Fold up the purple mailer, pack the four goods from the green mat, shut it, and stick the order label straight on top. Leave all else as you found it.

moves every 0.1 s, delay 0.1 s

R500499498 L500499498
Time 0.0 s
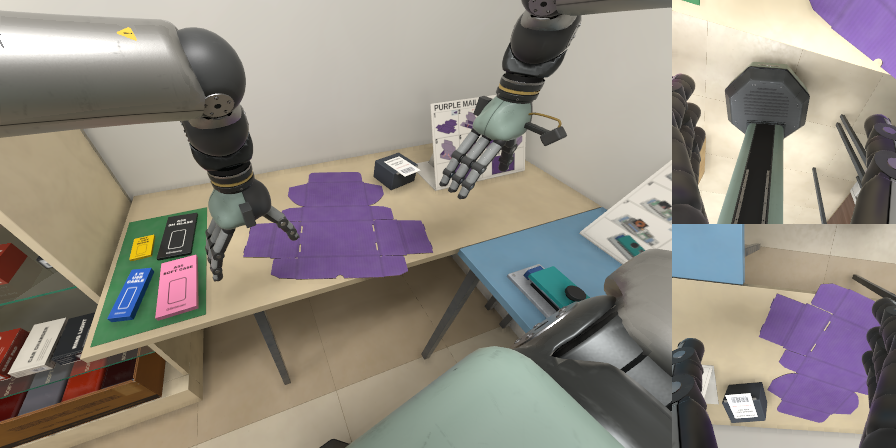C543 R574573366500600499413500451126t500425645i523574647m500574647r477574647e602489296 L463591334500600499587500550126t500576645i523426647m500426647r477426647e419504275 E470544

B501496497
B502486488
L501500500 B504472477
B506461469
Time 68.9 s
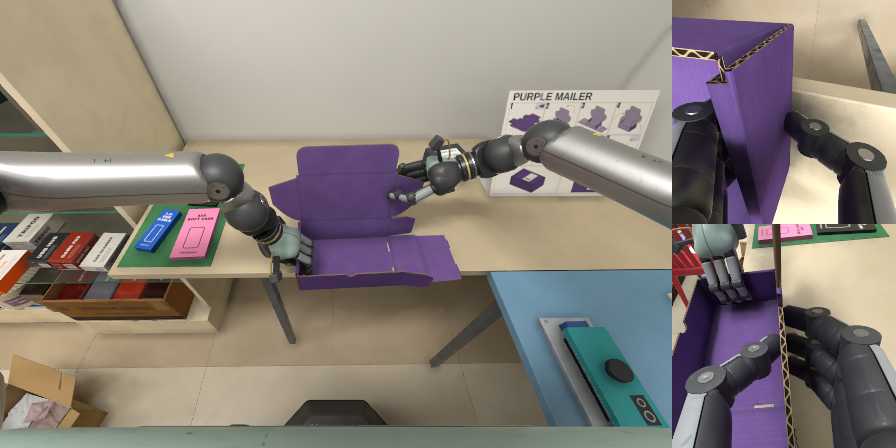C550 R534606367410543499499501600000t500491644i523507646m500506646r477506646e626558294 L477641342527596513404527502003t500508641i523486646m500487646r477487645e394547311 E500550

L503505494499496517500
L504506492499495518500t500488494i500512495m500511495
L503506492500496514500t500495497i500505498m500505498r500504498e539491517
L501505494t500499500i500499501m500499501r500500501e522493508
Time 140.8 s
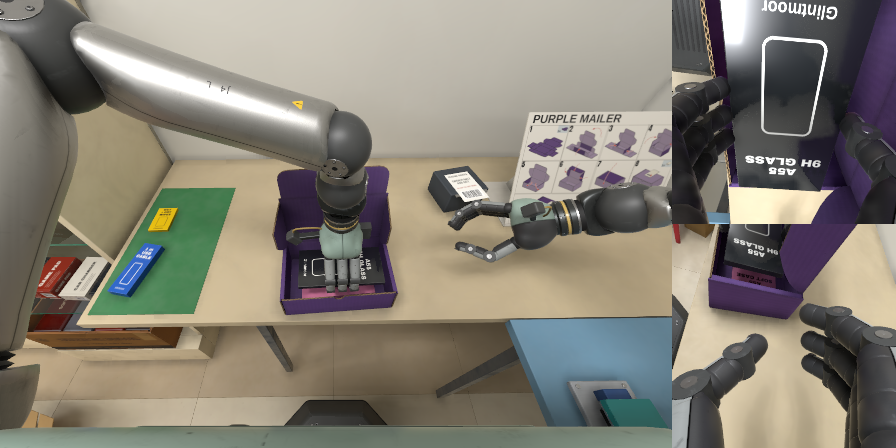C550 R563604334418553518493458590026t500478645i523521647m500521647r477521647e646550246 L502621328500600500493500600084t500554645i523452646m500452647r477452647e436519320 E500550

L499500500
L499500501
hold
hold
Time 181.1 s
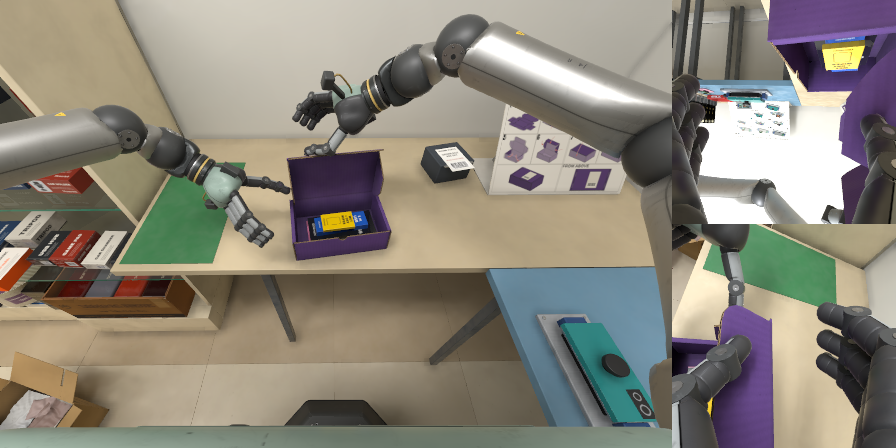C550 R487579377420558514485458590052t500464645i523534647m500534647r477534647e600542314 L467608351579559485519500598125t500572645i523429647m500429647r477429647e375542293 E500550

R504512475 L503507489
R504513474 L501507489
R504516476 L502509490
R504519478 L502510491
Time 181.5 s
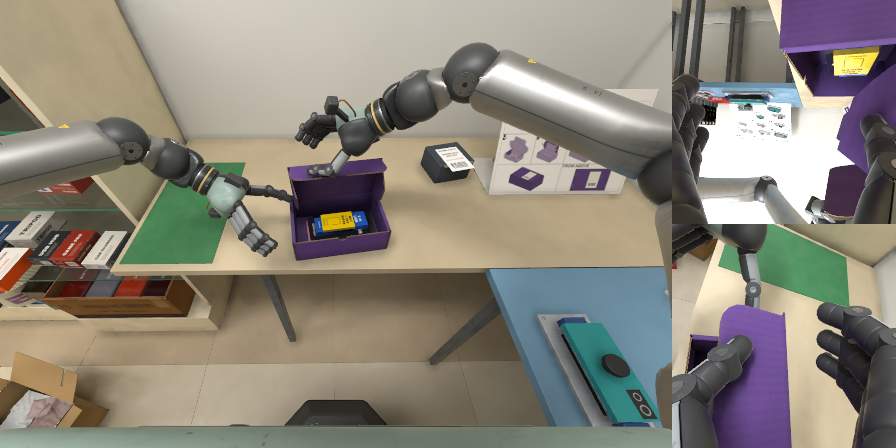C550 R488585368420558514485458589051t500466645i523534647m500534647r477534647e607547311 L468611348580559485519500598125t500572645i523429647m500429647r477429647e374544292 E500550

R505520479 L500510492
R504519481e510507494 L496511495
R503512487e505504496 L486513505e502502503
R501503495t500497501 L478515518
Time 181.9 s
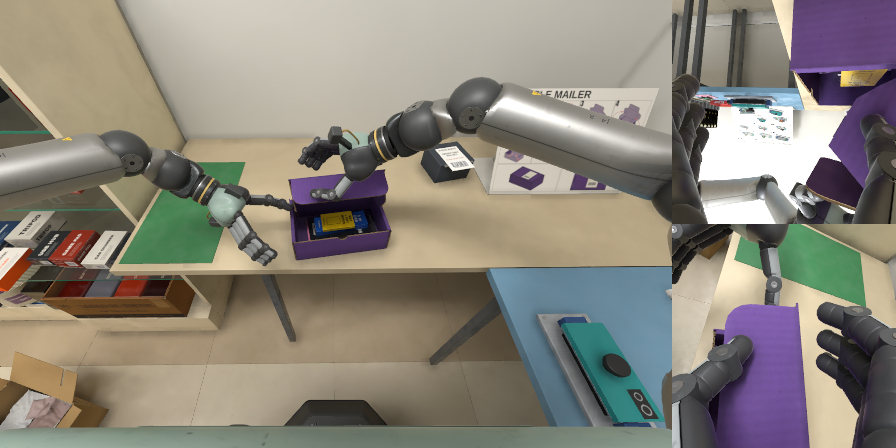C550 R490591361420558514485458589051t500466645i523534647m500534647r477534647e611550308 L465616347580559485519500598125t500572645i523429647m500429647r477429647e373546291 E500550

L482519533
L490524543
L495524547
Rt500498500 L498523543
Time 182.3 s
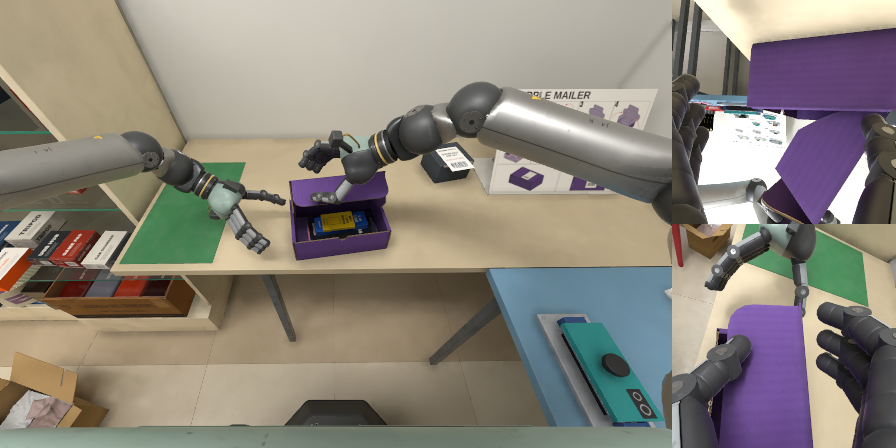C550 R490592361420558514485458590052t500464645i523534647m500534647r477534647e611551308 L459626365580558484519500598125t500572645i523429647m500429647r477429647e384549303 E500550

L508517523
L519511504
L523507495
L522507493
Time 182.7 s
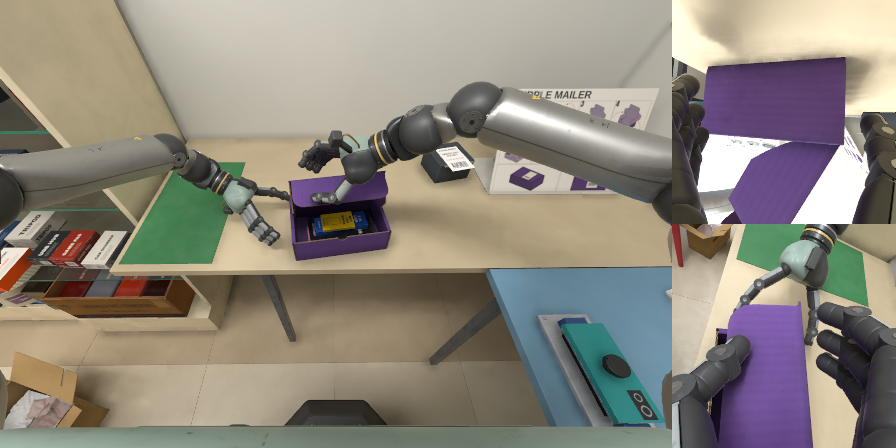C550 R490592360420558514485458590053t500464645i523534647m500534647r477534647e611551308 L465633370580559484519500598125t500572645i523429647m500429647r477429647e391553309 E500550

L514504496
hold
hold
Rt500500499
